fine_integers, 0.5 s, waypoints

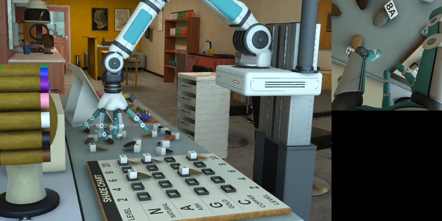R 589 66 85, -1 0 -100, 25 97 0, 48, tips 0 -32 147, 112 -37 129, 19 26 147, -19 26 146, -113 -37 129. Base. Camera 684 1479 433, -19 -96 -18, -98 19 2
58871,6618,8517,-3924,-31100,-44,4800,0,-3202,14660,11248,-3653,12922,1866,2594,14655,-1889,2587,14645,-11294,-3681,12906,0,0,0

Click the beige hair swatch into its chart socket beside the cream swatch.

65575,-2288,6581,-5774,-30856,-35,4839,0,-3219,14611,11260,-3647,12911,1818,2564,14623,-1918,2609,14656,-11231,-3615,12973,-2,-1,-1
